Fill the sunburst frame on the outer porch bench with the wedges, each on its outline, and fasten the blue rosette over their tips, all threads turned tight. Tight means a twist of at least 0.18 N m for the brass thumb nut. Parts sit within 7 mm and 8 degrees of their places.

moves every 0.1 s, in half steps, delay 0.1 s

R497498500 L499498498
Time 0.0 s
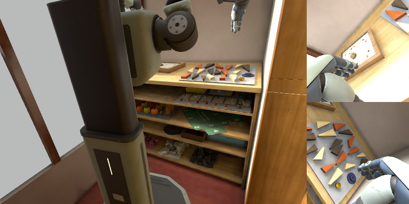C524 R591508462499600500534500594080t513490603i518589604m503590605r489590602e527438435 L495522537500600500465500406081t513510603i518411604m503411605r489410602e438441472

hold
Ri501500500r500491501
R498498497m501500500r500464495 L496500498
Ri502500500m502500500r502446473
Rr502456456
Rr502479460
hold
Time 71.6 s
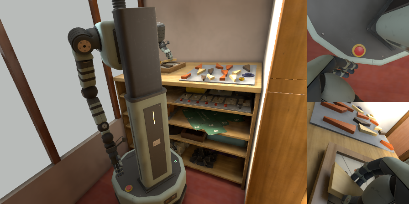C524 R529564639521597508536499407025t512520605i520559605m505558605r491535547e493493591 L434679433549539422521408467081t513510603i518411604m503410605r489410602e397572482

hold
hold
R497504494502502498500
R495508493503506493500
R493512493504504491500
R491514496504502491500
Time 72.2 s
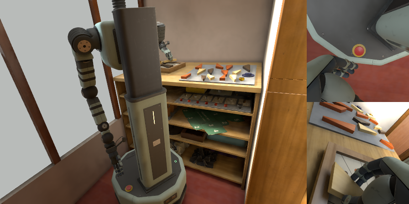C524 R529565638523597508534499406025t512520605i520559605m505558605r491535547e493494591 L434679433549539422521408467081t513510603i518411604m503410605r489410602e397572482

R491510494503500493500
R491504494
R491500494
R493500495
R497504496501500504500
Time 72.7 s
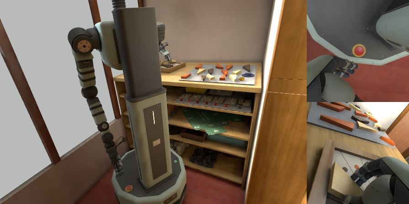C524 R527567638528596510534500406025t512520605i520559605m505558605r491535547e490495591 L434679433549539422521408467081t513510603i518411604m503410605r489410602e397572482

R500508498499500506500
R504510497497500509500
R504510497496500509500
R502506498
hold
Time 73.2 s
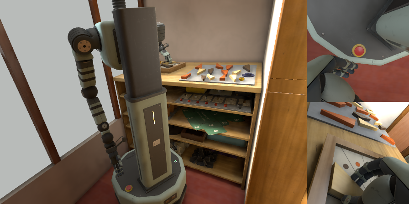C524 R527570638522597508534500406025t512520605i520559605m505558605r491535547e493497592 L434679433549539422521408467081t513510603i518411604m503410605r489410602e397572482

hold
Rt501506499i499496499m500498499
Rt500501500i500500501m500499500
Rt500499500i500501500m500501500
hold
Rt500499500i500501500m500501500
Rt500499500i500501500m500501500
Rt500495500i500505500m500505500
Rt500492500i500508500m500508500r500499504
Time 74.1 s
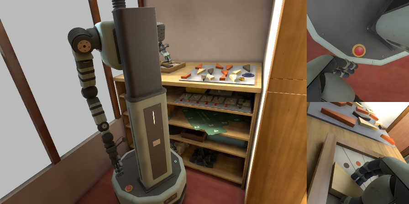C524 R527570638522597508534500406030t512518605i520562606m505560605r491535547e493497592 L434679433549539422521408467081t513510603i518411604m503410605r489410602e397572482

Rt500489500i500511500m500511500r500498505
Rm500509500r501498505
Ri500504499r500500505
Ri500501500
hold
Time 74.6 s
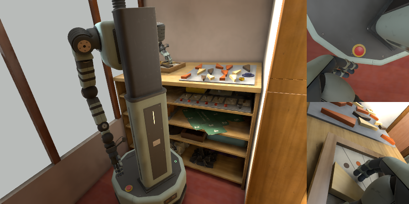C524 R527570638522597508534500406052t512507605i520573605m505572605r492534554e493497592 L434679433549539422521408467081t513510603i518411604m503410605r489410602e397572482

Rr500500501
R499484496
R501460496
R516440485500494502500
R539430467499486504500
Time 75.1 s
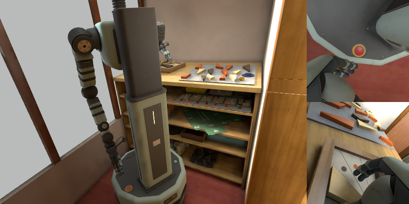C524 R528565637522597508534500406053t512506605i520573606m505572605r491534555e493495591 L434679433549539422521408467081t513510603i518411604m503410605r489410602e397572482

R564438448497476507500
R585460432496468509500
R598480423494462509500
R601492419492462510500
R601496419491462508500e529456479
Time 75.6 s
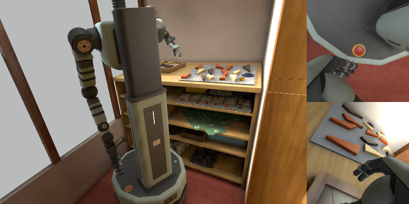C524 R548555622512599509558501418053t512506605i520573606m505572605r491534555e497471585 L434679433549539422521408467081t513510603i518411604m503410605r489410602e397572482

R600496421491462508500
R600496421491462508500
R600498421491462506500
R594510426491464506500
R584524434491468506500
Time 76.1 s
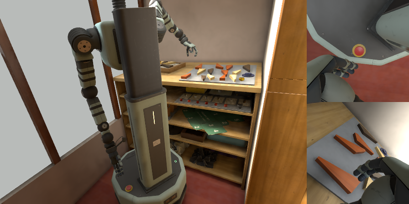C524 R574555602502600504582500443053t512506605i520573606m505572605r491534555e507462580 L434679433549539422521408467081t513510603i518411604m503410605r489410602e397573482

R562538450492476503500
R534546472496486501500
R512538488
R501518496
hold
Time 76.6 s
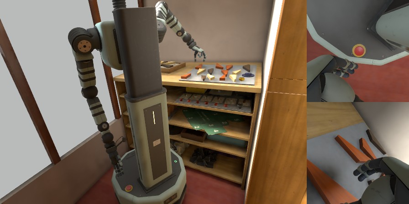C524 R585565594500600500590500456053t512506605i520573606m505572605r491534555e516467582 L434679433549539422521408467081t513510603i518411604m503410605r489410602e397572482

hold
hold
R498524500502502500500t500502500i500498500m500497501
R498548500502504500500t500504500i500496500m500495501
R500554500m500495500
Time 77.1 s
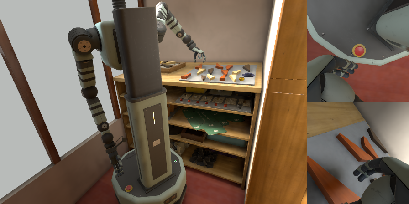C524 R585569594500600500589500455052t512507605i520572606m505571605r491534555e517468583 L434679433549539422521408467081t513510603i518411604m503410605r489410602e397572482

R502542498t500504500i500496500m500494500
R500522498t500504500i500496500m500494500
Ri500495500m500495500
R498498498500500500500t500504500i500495500m500494500
Rt500500499i500494500m500497500
